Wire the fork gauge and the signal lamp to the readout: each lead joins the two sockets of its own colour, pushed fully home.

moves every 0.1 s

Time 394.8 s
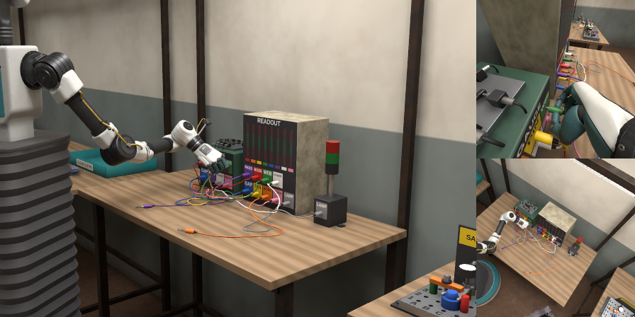C512 R487624763543585532559500420001t516536605i518558608m507545563r490543556l478542551e397590708

R510499512501501499500t506525483i506476482
R509499512t506526482i506475480
R508499511t505526482i506475481
R509498511501499499500
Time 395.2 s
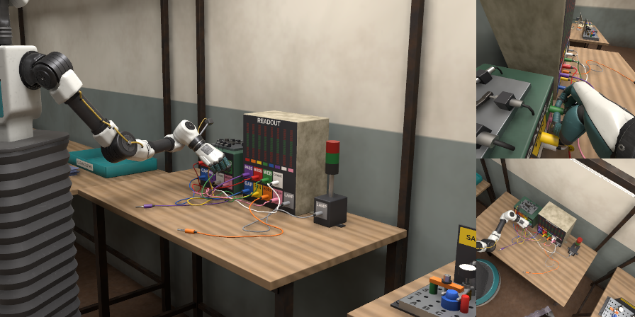C512 R488624764544584531558500419000t514537604i518559608m507545563r490543556l478542551e397589712

R509498511
hold
hold
hold
R503499504t508523485i506474481
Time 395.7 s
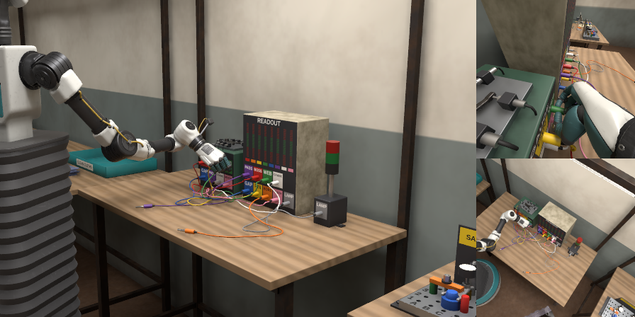C512 R489624765544584532558500419000t512538604i518560608m507545563r490543556l478542551e398589713

R500499500t507515492i504481488m500500503r500499502l500499501
R499499499t506501499i501496496m500499506r500499504l501498505
Rt504491502i499506499m500499510r500498505
Rt504490502i499508500m500499508r500499504l500499503
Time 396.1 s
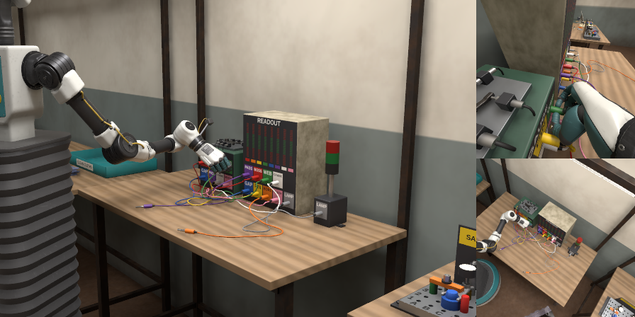C512 R489623764544583532559500419005t517533605i518562607m507543569r490541561l479540556e398590710

Rt502490503i499507501m500500507r499499503l500500502
Ri499503501m499500504r500500503
Ri500500501m499501504r500500502l500500502
R497499502t500494502i500499500m499501504r500500502
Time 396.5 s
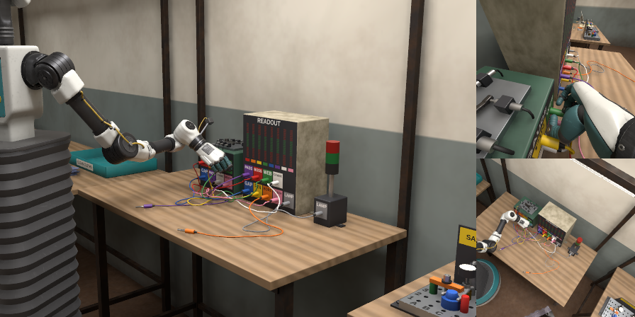C512 R489623764544584532559500419010t518529606i517567608m506543572r490541564l478540557e398589710

R492490497m500501505r500500502
R485480490t499494501m500501504l500500501
R475469480m500501500
R468465472499497502500t499502499m500500498
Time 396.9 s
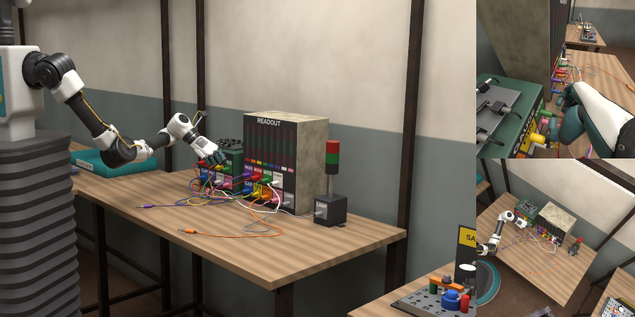C512 R482614759544584533559500420016t518524607i517567608m506544576r490541566l478540559e397591703

R468475472496488509500t499504499l501499501
R473488476493479516500
R479498483490473520500t500502500
R483503488488470521500
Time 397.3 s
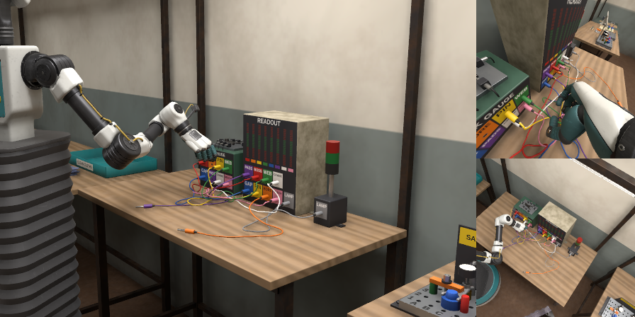C512 R470611749514594532580508441012t517528607i517566608m506543574r490541566l479539560e405586681

R485504491486469520500
R486504492485468518500
R486505491487466516500
R485505491490465515500
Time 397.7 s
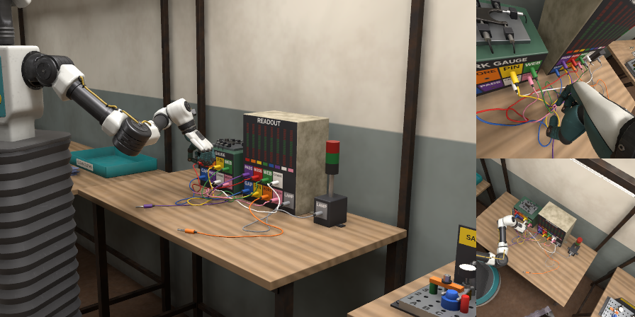C512 R463614745479597511596523481012t517528607i517566608m506543574r490541566l479539560e416572671

R485506490493466514500
R485506490496466515500
R485506491497467515500
R486505492498467515500
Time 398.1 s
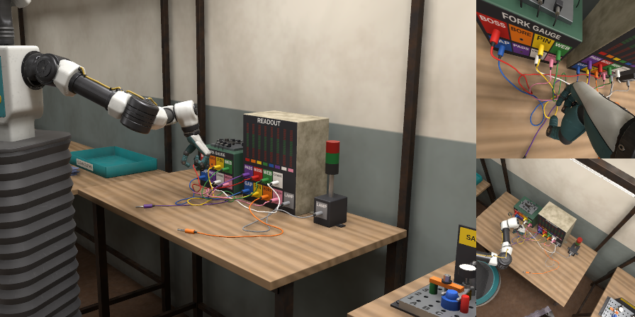C512 R457616740461592491590540520012t517528607i517566608m506543574r490541566l479539560e424554663

R486506492498468515500
R485506491499468513500
R484506492501470511500
R485506491504471509500
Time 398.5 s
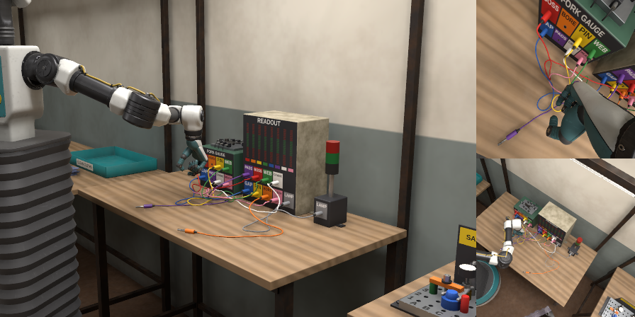C512 R450620735453582468559556559012t517528607i517566608m506543574r490541566l479539560e425551663

R486506491507473508500
R486506491509475509500
R485506492509476510500
R485506492510475510500
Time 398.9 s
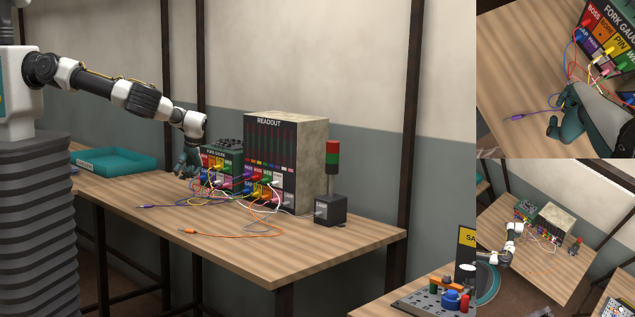C512 R444623731456581461525553581012t517528607i517566608m506543574r490541566l479539560e427543661

R484506491511474510500
R483506489513473509500
R481507488516474508500
R480507488519475507500
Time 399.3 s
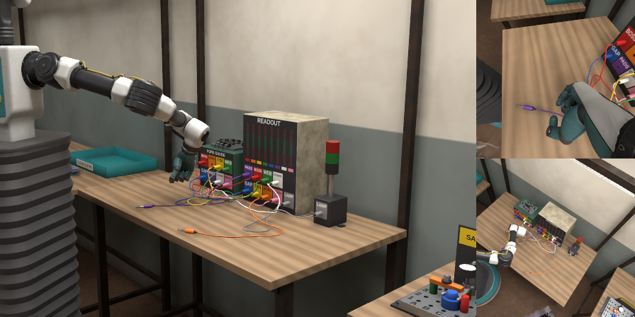C512 R438626727460584462486535593012t517528607i517566608m506543574r490541566l479539560e428541661

R480508488521477507500
R480510489521479507500
R479515490519482507500
R478518491515485506500
